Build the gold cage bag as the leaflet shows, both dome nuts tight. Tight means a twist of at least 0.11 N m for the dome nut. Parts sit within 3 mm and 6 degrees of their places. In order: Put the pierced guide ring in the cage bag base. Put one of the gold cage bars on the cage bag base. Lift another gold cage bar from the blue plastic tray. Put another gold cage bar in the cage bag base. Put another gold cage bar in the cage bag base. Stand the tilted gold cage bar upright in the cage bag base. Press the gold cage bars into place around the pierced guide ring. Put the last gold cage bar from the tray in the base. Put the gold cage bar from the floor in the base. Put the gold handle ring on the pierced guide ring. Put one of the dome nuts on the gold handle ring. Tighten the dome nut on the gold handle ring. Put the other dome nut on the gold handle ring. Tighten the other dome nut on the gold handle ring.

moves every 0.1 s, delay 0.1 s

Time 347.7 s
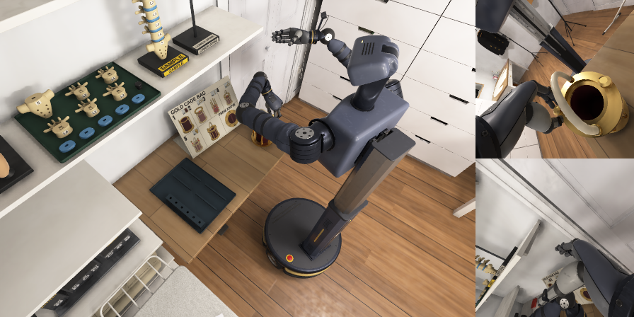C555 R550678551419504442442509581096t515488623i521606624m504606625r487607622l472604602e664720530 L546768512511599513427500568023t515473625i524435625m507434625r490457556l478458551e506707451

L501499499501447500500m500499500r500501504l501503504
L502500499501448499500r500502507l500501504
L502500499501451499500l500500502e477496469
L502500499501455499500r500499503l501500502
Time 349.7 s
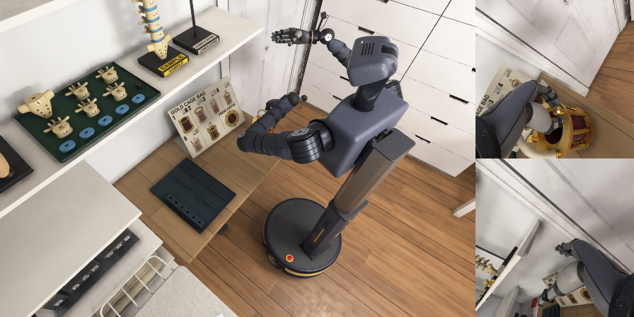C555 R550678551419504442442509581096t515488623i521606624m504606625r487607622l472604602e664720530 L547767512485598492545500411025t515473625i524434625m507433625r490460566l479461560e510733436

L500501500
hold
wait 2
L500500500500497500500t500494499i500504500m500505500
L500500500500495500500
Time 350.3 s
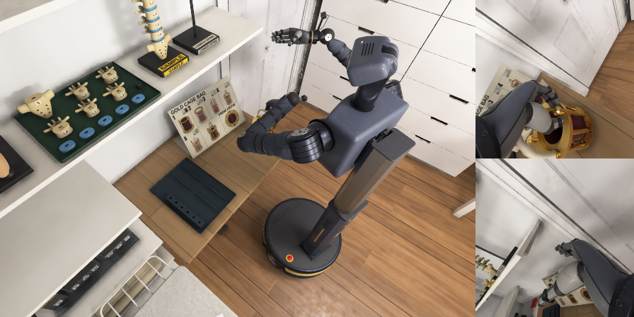C555 R550678551419504442442509581096t515488623i521606624m504606625r487607622l472604602e664720530 L547768512484598492545500411025t515473625i524434625m507433625r490460566l479461560e510733436

L500500500500496500500t500494500i500504500m500505500
Lt500501500i500504500m500505500
Li500504500m500501500
L500500500500502500500t501496499i499500500m500501499
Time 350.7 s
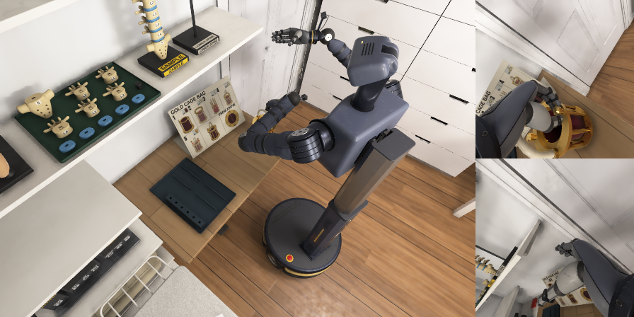C555 R550678551419504442442509581096t515488623i521606624m504606625r487607622l472604602e664720530 L547768512485598491550500413017t514470625i524438625m507438626r490460566l479461560e511734437

L500500499500515500500t501490498i499501499m499503498r500499498l500500498
L500500499500531500500t501487497i499503499m499505498r500500497e473487484
L499500498500545500500t501490498i499504499l501500497
L499500498500554499500t500490497r500500497
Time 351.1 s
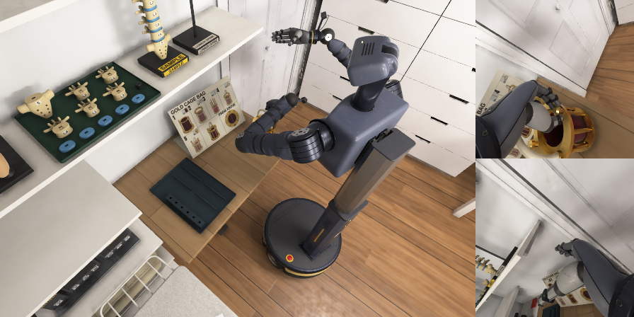C555 R550678551419504442442508581096t515488623i521606624m504606625r487607622l472604602e664720530 L547768512483598494529499404015t515468624i524439625m506439625r490460564l479461558e506731433

L499500498500555499500t499489497i499505498m500505498r500500497l501499497
L499500499501553499500i499506498m500506498e470465488
L499500499501548499500r500500497l500500498
L498500499500542499500l500500498
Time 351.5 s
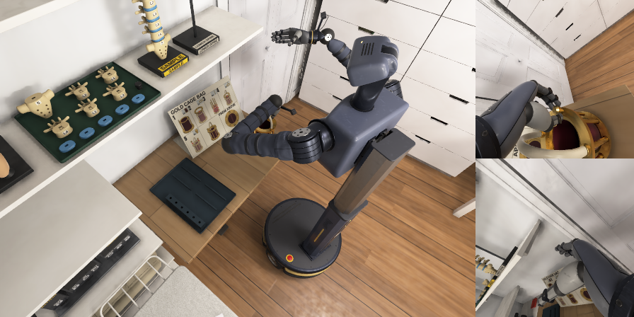C555 R550678551419504442442509581096t515488623i521606624m504606625r487607622l472604602e664720530 L547768511483598507454499411014t515467624i523439625m506439625r490460561l479460555e492720425

L498500500500539499500r500499497l500500498
L498500500500539499500
L498500500500540499500t498489496r500499498l500499498
L498500501500541499500
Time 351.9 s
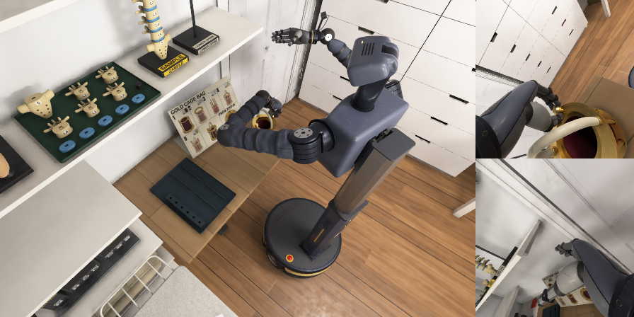C555 R550678551419504442442508581096t515488623i521606624m504606625r487607622l472604602e664720530 L546768511491598515412499453014t515467624i523439625m506439625r490460558l479460553e489711427

L498500501500547499500
L498500501500553499500t498490497r500499499l500499499
L499500501500551499500
L499499501500543500500e527491535
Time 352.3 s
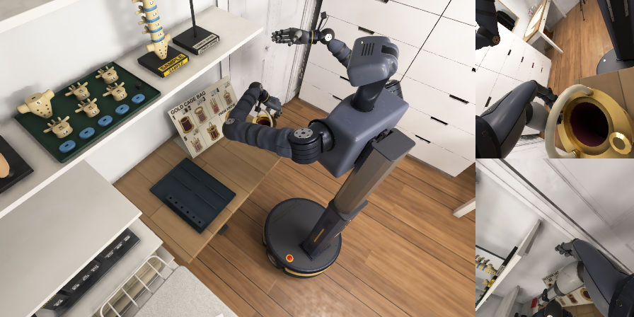C555 R550678550419504442442508581096t515488623i521606624m504606625r487607622l472604602e664720530 L546768511503598518402500519014t515467624i523439625m506439625r490459557l478459551e496712438

L500499501500527500500r499498499
L500499500499512500500
hold
hold
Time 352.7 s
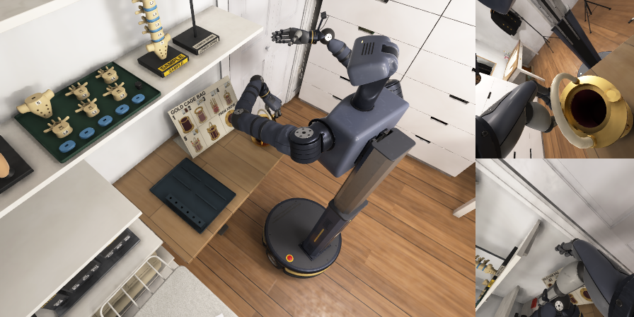C555 R550678551419504442442509581096t515488623i521606624m504606625r487607622l472604602e664720530 L546768512511598515418500557014t515468624i523439625m506439625r490457556l478458551e503709448

hold
hold
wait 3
L500499500501503501500t499493498i500503499m500503498
Lt500499500i500501500m500501500
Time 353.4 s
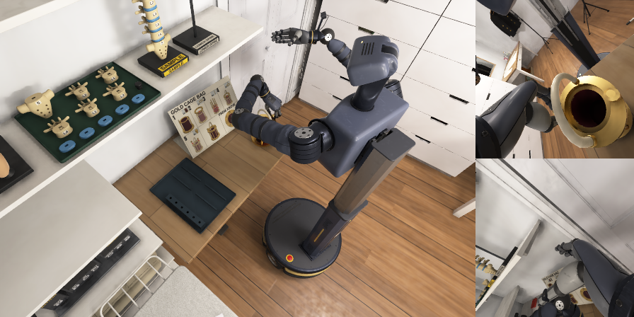C555 R550678551419504442442509581096t515488623i521606624m504606625r487607622l472604602e664720530 L546768511511598514418501558014t514468624i523439625m506439625r490457556l478458551e503709448

L501499500500488500500t500501500i500499500m500499500
L501499499500470500500t500503500i500497500m500498500
L500500499500456500500t500503500i500496500m500496500e471505465
L501500498500448500500t500503500m500496500
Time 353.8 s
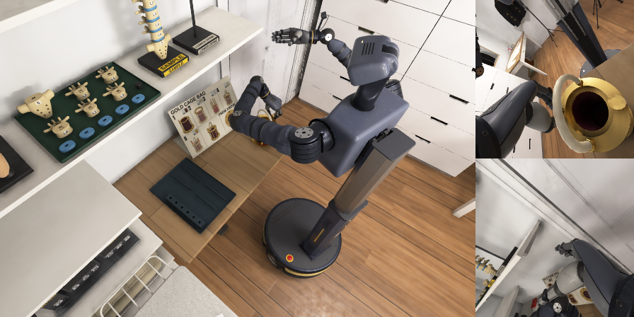C555 R550678551419504442442509581096t515488623i521606624m504606625r487607622l472604602e664720530 L546768512507598516409499542018t514470624i524437625m506438626r490457556l478458551e500710444

L501500498500449499500
L502499499501454499500m500498500r500502502l500501502
L503500500500458500500r500501504l500501503
L503500500500459500500i500499500r500502507l501502506e496512482
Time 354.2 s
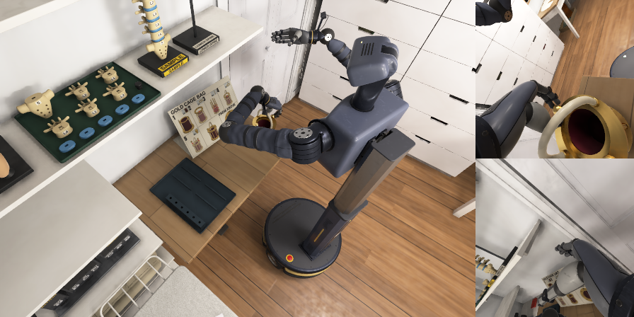C555 R550678550419504442442509581096t515488623i521606624m504606625r487607622l472604602e664720530 L546768511494598517404499472024t514472624i524434625m506434626r490457556l478459551e490711430

L502500500500459499500t501501500m501500500l501500504
L501501500500457500500r500500503l500500502e507523491
L501500501501455500500r500500502l500500502
L501500502501453500500r500500502
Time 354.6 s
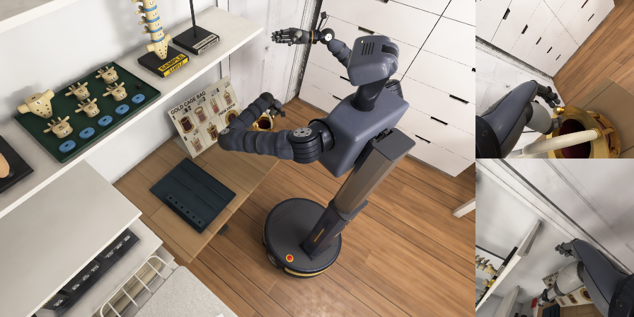C555 R550678551419504442442508581096t515488623i521606624m504606625r487607622l472604602e664720530 L546768511486599510437499422025t515473624i524433625m506433626r490459563l478460556e490717424

L501500502500449501500
L501500502499445501500r500500502l501500502
L501500502499449501500e536521526
L500501501499458501500
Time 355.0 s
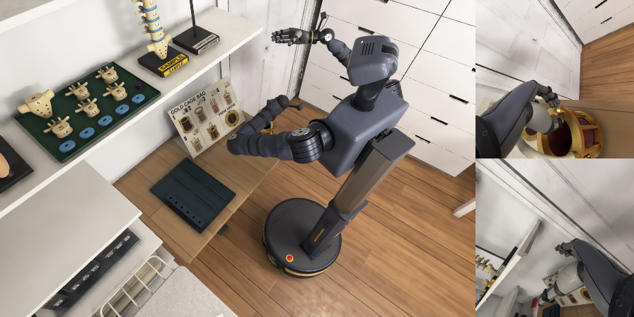C555 R550678551419504442442509581096t515488623i521606624m504606625r487607622l472604602e664720530 L546768512483599499506500400026t515473624i524433625m507433626r490459565l478460558e501729429

L500500500500474501500r500501501l500501501
hold
L499501499499498501500
hold
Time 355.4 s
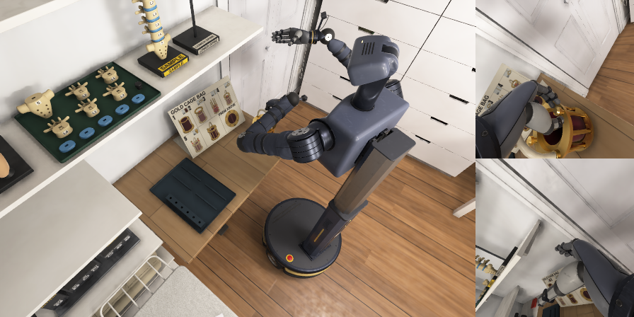C555 R550678551419504442442509581096t515488623i521606624m504606625r487607622l472604602e664720530 L547767512485599493545501411026t515473624i524433625m507433626r490460566l478461560e509733435

Lt500497500i500503500m500504500
L501500500499498500500t500490500i500510500m500506500
L500501501500495500500t500490500i500508500m500506500
L500501500500496500500t500499500i500506500m500506500
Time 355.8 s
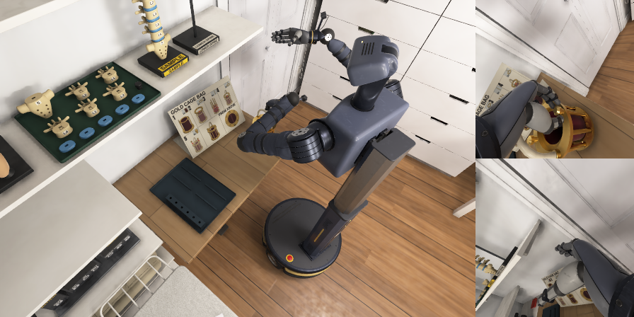C555 R550678551419504442442509581096t515488623i521606624m504606625r487607622l472604602e664720530 L547768512485598492546500411019t515470624i524437626m507436626r490460566l478461560e510733436

Lt501495498i499502499m500503499
Lt502484494i498507497m499507496r500499498l501499498
L500501500500501500500t503473490i498512495m499511494r500500497
L500500499500513500500t503470488i498514495m499513494l501500497
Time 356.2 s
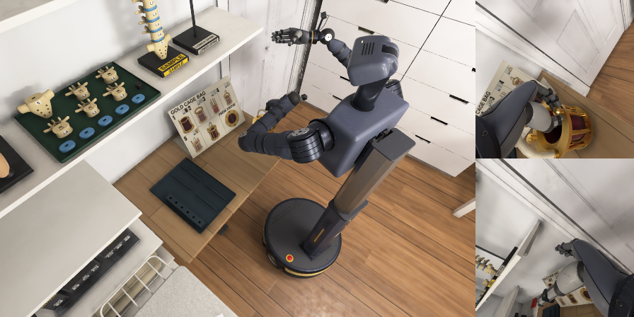C555 R550678551419504442442509581096t515488623i521606624m504606625r487607622l472604602e664720530 L547768512485598491549500413014t515469624i524440625m507439626r490460566l479461560e511733437

L500500499500528500500r500500497l501500497
L499500499500541500500t503472488r500500497e466483480
L499500498500550500500r500500497l501500498
L498500498500555500500r500500497l500500498
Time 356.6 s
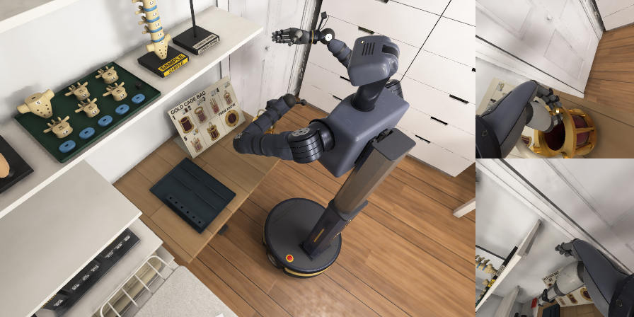C555 R550678550419504442442508581096t515488623i521606624m504606625r487607622l472604602e664720530 L547768512482598497516500401012t515467624i525442625m506439625r490460562l479461556e503730431

L499500498500556499500e468464485
L498500498500550499500t503473489m499513494r500499497l500500498
L498500499500543499500
L498500499500540499500t502474489r500499498l500499498
